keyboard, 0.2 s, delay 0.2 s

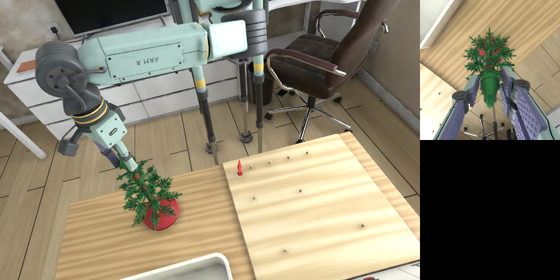R -265 432 338, 0 100 0, -82 0 57, 32. Camera 718, -11 75 65, 99 15 0

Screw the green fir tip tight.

> q24
